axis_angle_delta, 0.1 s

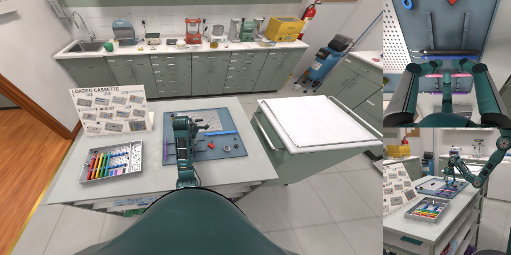R 507 29 68, 0 0 -100, -93 36 0, 22, tips 0 -20 153, 17 10 152, -17 10 153. Base. Camera 106 3 694, 63 2 -78, 3 -100 0

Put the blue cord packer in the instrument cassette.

position: 0.0 -0.5 -1.9; rotation: 0.08 -1.00 -0.04 0.4; gripper: 2.2; thumb: 0.0 0.1 -0.1; index: 0.0 0.0 0.0; middle: 0.0 0.0 0.0
